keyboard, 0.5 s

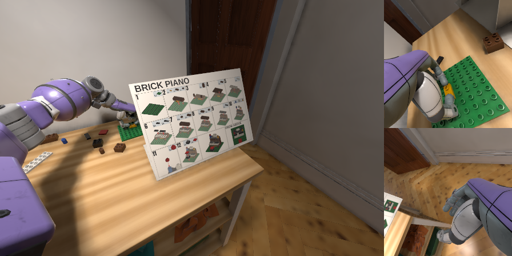R 475 127 42, -75 56 35, 64 48 59, 37, tips 15 21 124, 24 73 125, 6 72 125, -10 40 66. L -279 380 560, 1 100 -2, -85 0 -53, 11, tips 18 -28 107, 18 -64 108, 6 -44 63, -10 -43 56. Base. Head 35 35. Camera 398, 0 57 82, 100 0 0

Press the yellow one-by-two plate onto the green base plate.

L> d1 f2 s1 x11
